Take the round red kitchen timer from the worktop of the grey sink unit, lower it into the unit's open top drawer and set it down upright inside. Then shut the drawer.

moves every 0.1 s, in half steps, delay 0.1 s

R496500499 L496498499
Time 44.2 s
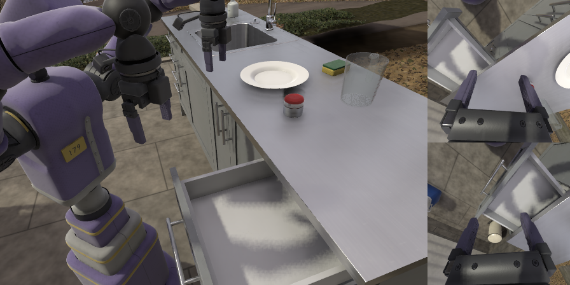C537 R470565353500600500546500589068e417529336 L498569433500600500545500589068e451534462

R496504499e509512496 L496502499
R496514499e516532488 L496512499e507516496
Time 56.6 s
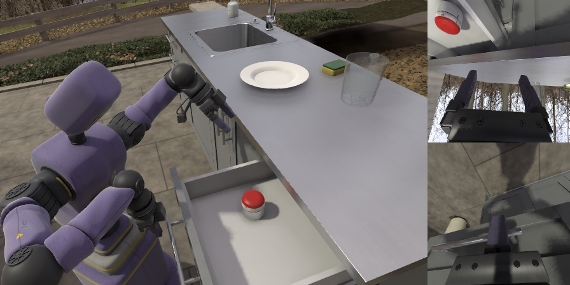C537 R455650357516599502492500600000e422599307 L506607418563576487520501598068e460595472

R498498499
hold
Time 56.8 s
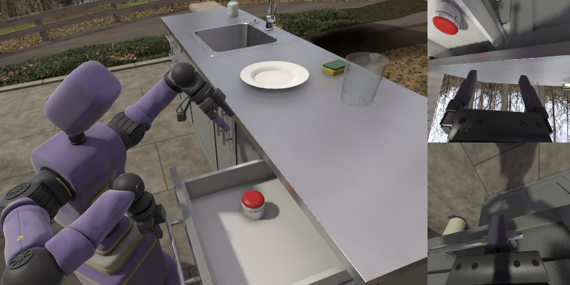C537 R455650357517599502491500600000e422599307 L506607419563576487520500598068e460596473

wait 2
R496498499
hold
R496498499
hold
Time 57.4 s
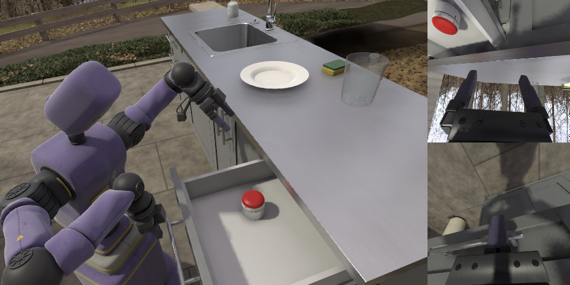C537 R455650357517599502491500600000e422599307 L506607419563576487519500598068e460596473

hold
R515498505501500498500
R536498511499500496500
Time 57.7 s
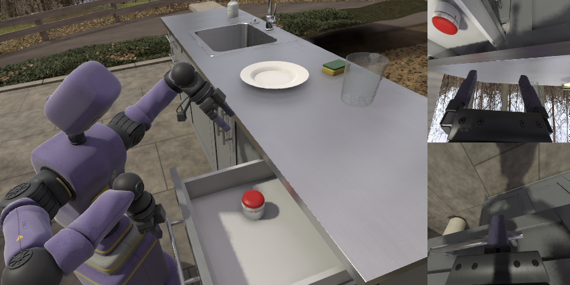C537 R455650357517599502491500600000e422599307 L506607419563576487519500598068e460596473

R551500517501496488500
R563502521502494480500
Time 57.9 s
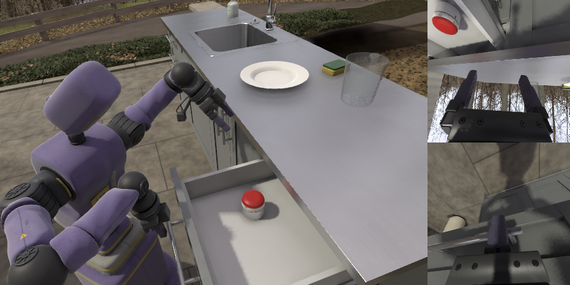C537 R459650358518598501491500600000e424599309 L506607419563576487519500598068e460596473

R579502528503494474500
R587502530505494470500 L500500500
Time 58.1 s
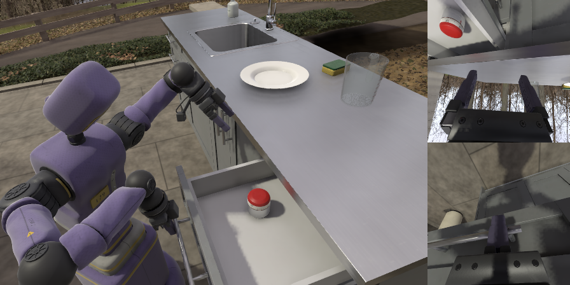C537 R466650360525597503489500599000e427600311 L505606419563576487519500598068e460596473

R588500528505492468500
R588498528505492468500
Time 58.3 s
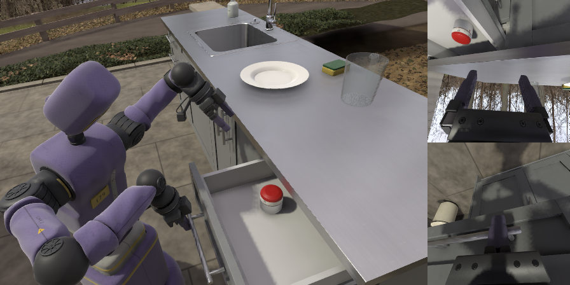C537 R476651364535593505487500599000e431602314 L506607419563576487519500598068e460596472

R588498528505492468500
R587498530505492468500
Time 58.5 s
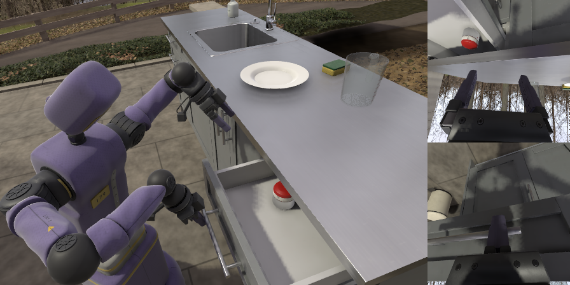C537 R486651367546589508483500599000e434604317 L506607419563576487519500598068e460596472

R587498530505492468500
R587498530507492469500
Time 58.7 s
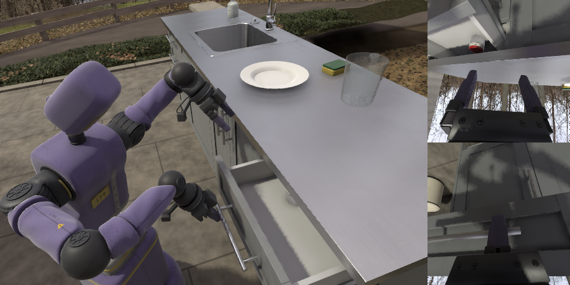C537 R497651370555583511480500598000e437606320 L506607419563576487519500598068e460596472

R586496527509492469500
R586496527507492471500
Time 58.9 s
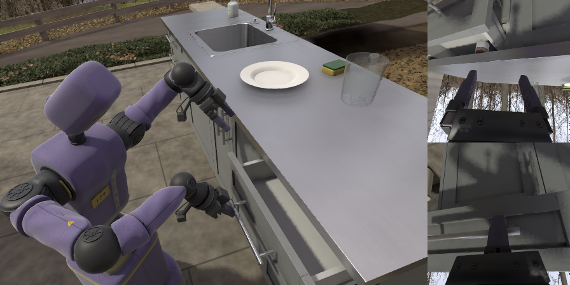C537 R509651375566574516477500597000e441611327 L506607419563576487519500598068e460595472

R584496527506494473500
R578496527506496479500
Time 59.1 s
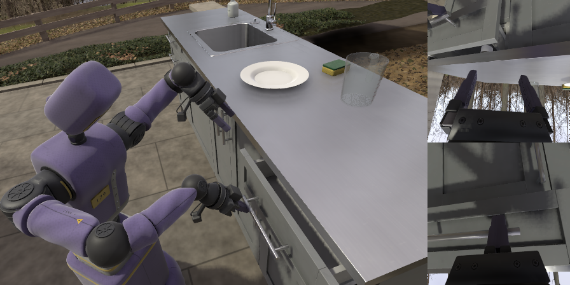C537 R517651377571568519474500597000e442613329 L506607419563576487519500598068e460595472

R561496520503498488500
R544494515
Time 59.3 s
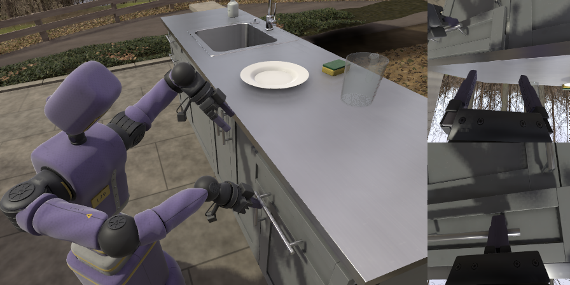C537 R528651380576561522472500596000e446616339 L506607419563576488519500598068e460595472

R530494511
R519494508
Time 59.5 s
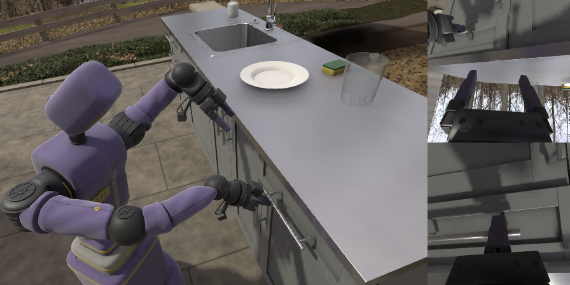C537 R532651382577561522472501596000e447616343 L506607419563576487519500598068e460595472

R505496504502500499500
hold
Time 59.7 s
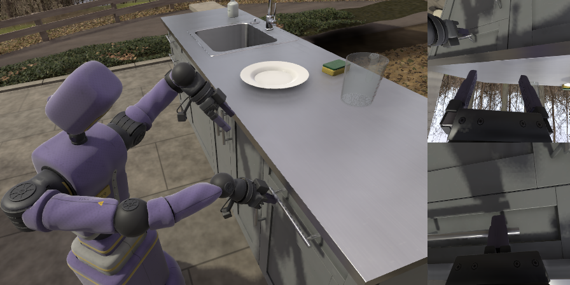C537 R535651383577560522472500596000e447616347 L506607419563576487519500598068e460595472

hold
R496496499
